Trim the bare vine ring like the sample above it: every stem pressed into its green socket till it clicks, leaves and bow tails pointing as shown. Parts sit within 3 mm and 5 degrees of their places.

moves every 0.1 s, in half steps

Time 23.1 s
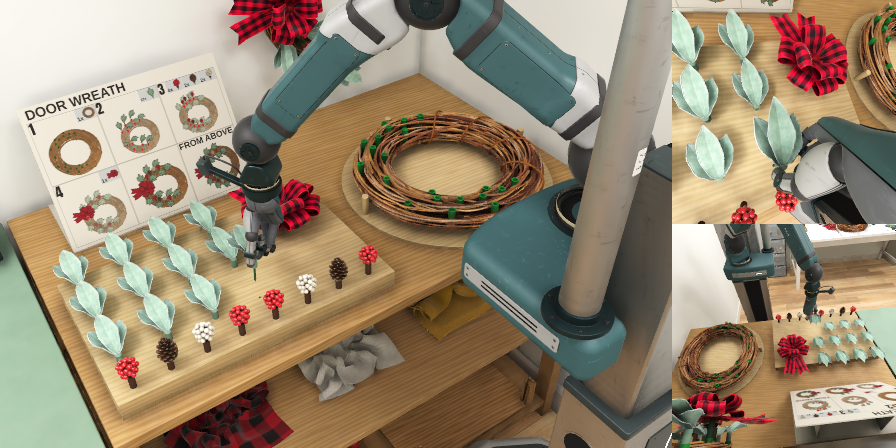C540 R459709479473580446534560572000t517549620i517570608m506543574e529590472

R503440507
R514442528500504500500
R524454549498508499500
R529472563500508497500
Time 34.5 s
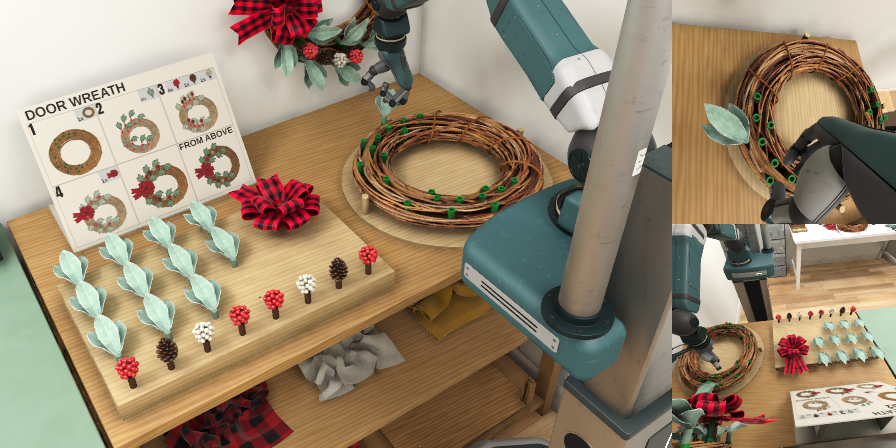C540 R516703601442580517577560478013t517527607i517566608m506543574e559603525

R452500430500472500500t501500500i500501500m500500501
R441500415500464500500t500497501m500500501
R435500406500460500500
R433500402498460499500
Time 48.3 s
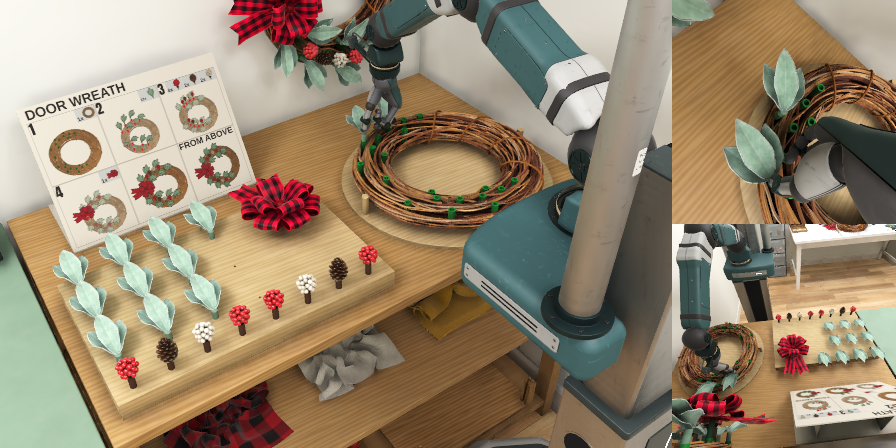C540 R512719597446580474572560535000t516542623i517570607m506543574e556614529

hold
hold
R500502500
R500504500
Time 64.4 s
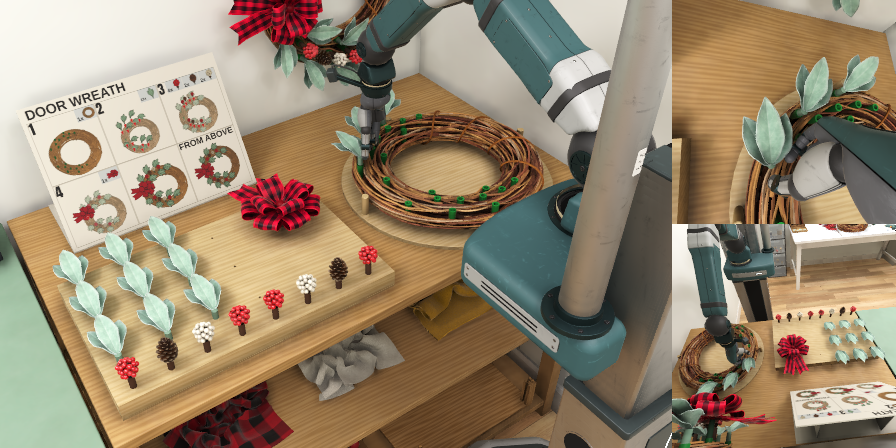C540 R511719572484580442521560577001t516541624i517572609m506543574e553603521

R501498506500564500500
R498498506500566500500
R498500503500566500500
R497500500500560500500
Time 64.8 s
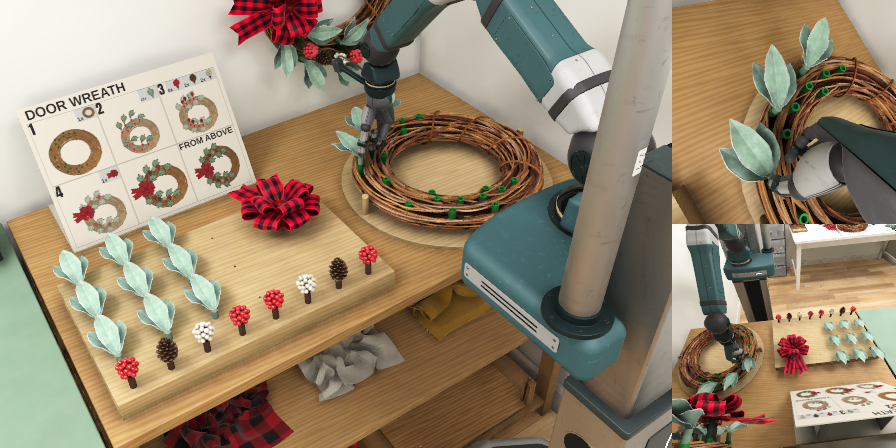C540 R510718574458580457555560558001t516541624i517572609m506543574e554601521

R497500500500536500500
R499500502500512500500
hold
hold
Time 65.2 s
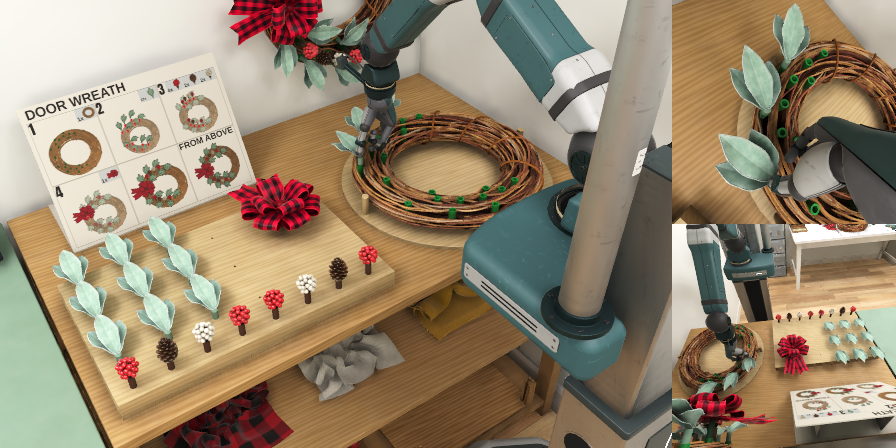C540 R509718574452580464564560548001t516541624i517572609m506543574e554601520

R503500500500500500500
R504502501
R504504501
R502506501
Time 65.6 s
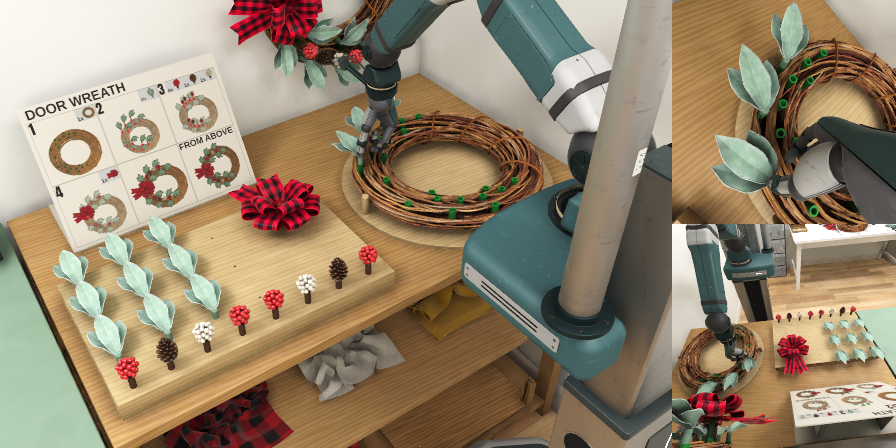C540 R510719575452580464564560548001t516541624i517572609m506543574e554601520

R500510500
R500514500
R500518500t501502498
R498522499t501499499
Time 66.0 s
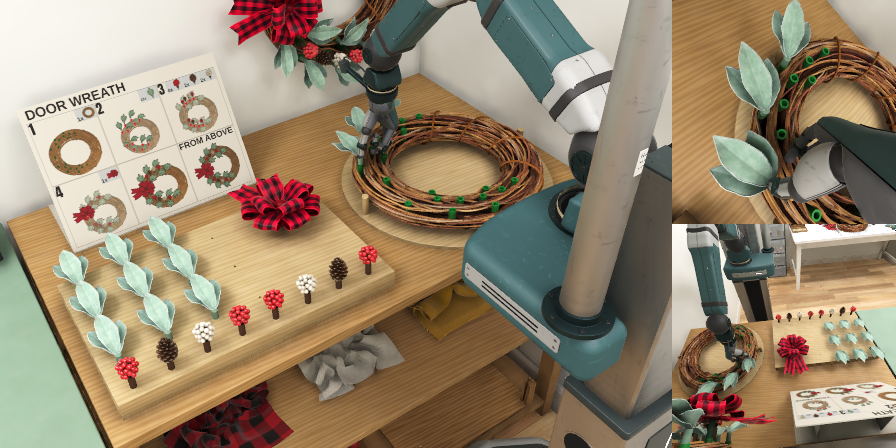C540 R510721575451580465564560548004t514538624i517572609m506543574e554602521

R498528496t502499499
R498532496t503505498
R496530495t506506498
Rt507508498
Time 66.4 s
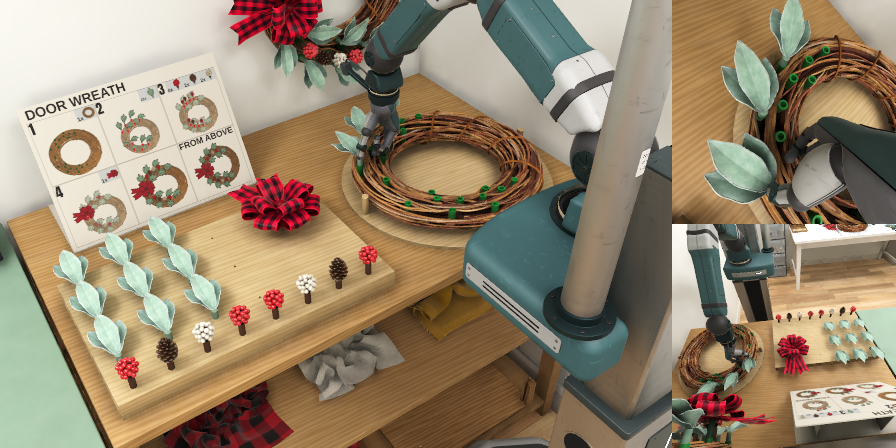C540 R511722575451580465564560548010t514532624i517572609m506543574e554603522

hold
R492524494t507510498
R492520494t503488502i500498499
R492504494t501479501i501495498m500500499
R492486494m500500498
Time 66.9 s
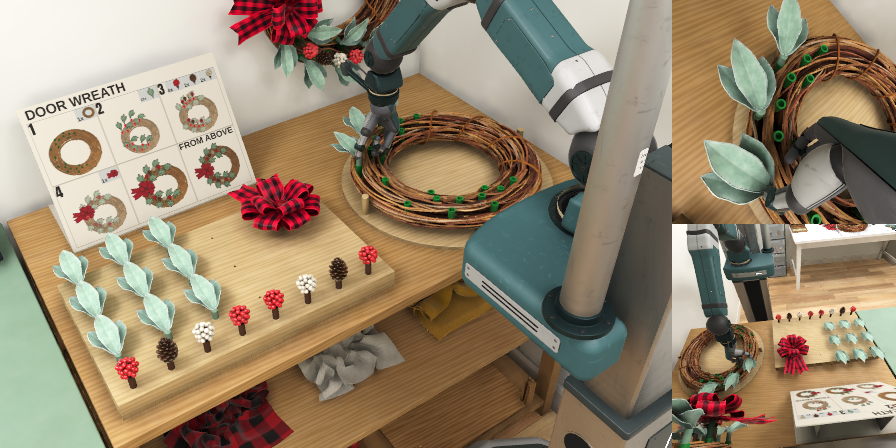C540 R510722575452580464564560548020t515521625i517569607m506543574e554603522

R497470493t500485500
R507460493t500496498i500497499m500500498
R510458497t500502497m500500498
R506458499t500497494i500501501m500500502
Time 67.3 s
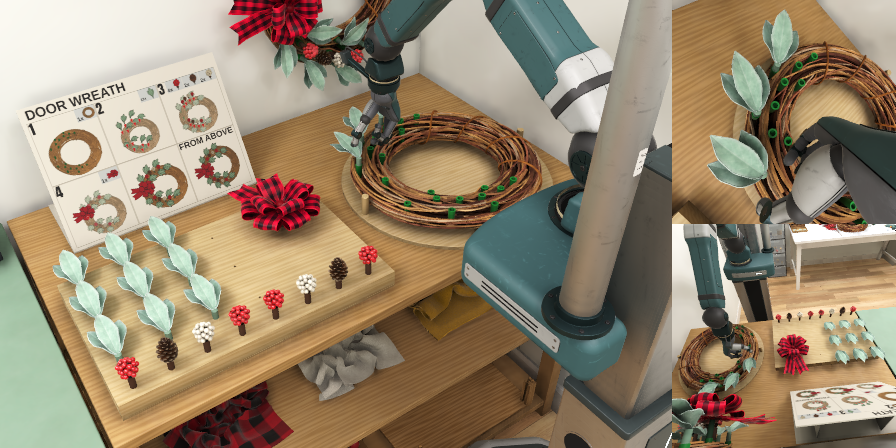C540 R511714574452580464564560548026t516513623i518565606m506543571e555598519

R501458498t500502487
R501460496t501506485
R496464492t501508488
R491468486498498499500t501508494
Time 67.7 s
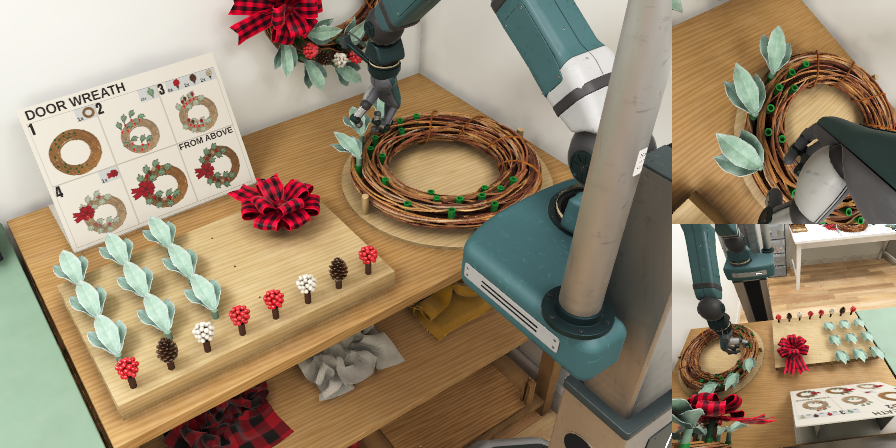C540 R511705572452580464564560548021t517520607i518567607m506543574e557592515

R484480474498496499500
R479490465500496500500t500504499
R474496461500496500500t500504500
R472498457500494500500
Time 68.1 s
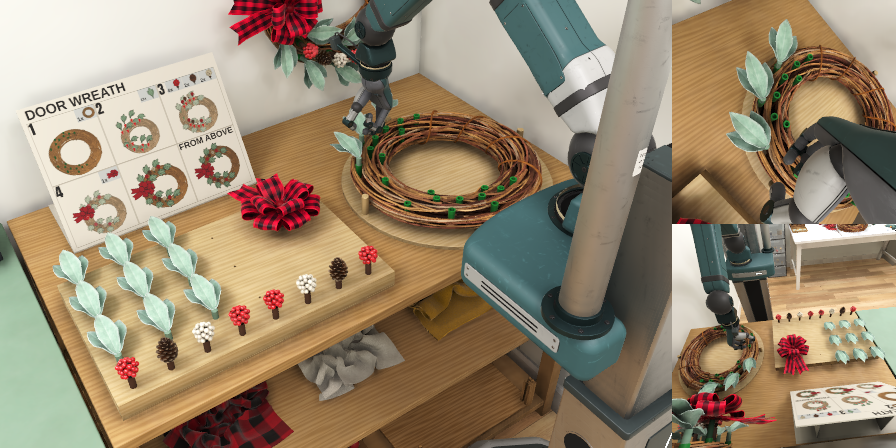C540 R506703565453580462562560550015t517525606i518567607m506543574e556589511

R466498448500492500500t500505499i501493498m500500499
R458500435500492500500t501501500i500499500m500500501
R447500417500490500500t501505498i501495498m500500499
R438500401500486500500t500499500i499503501m500500501
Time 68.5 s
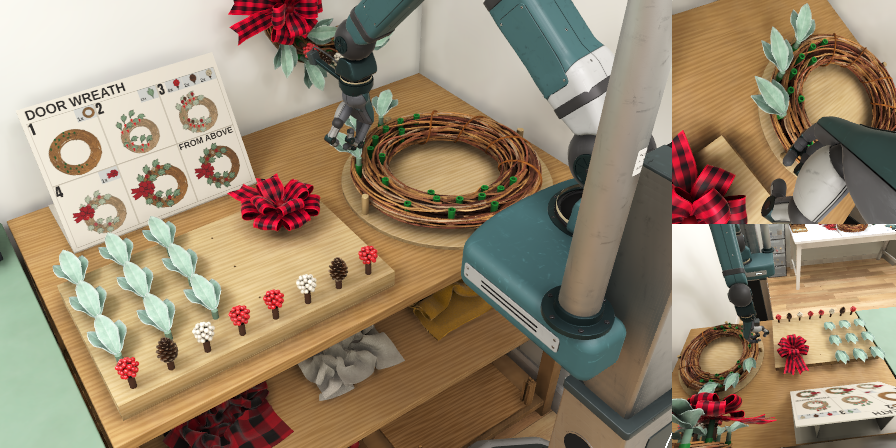C540 R495703548456580459558560555009t518529605i518564606m506543574e551586504

R434500393498486499500
R431500394500486500500
R431500394500484500500t500499501
R433500392500486500500
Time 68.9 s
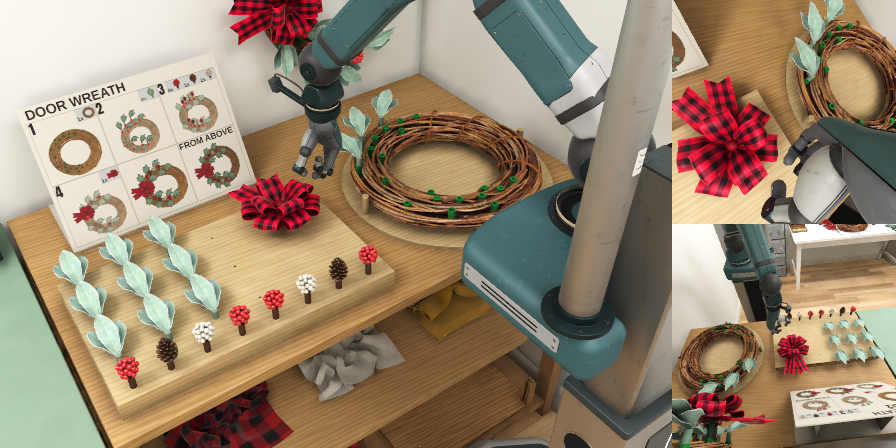C540 R481703524461580454552560561013t517527606i517567608m506543574e544584493

R433500392500486500500
R433500392500486500500
R431500394500486500500
R431500394500486500500
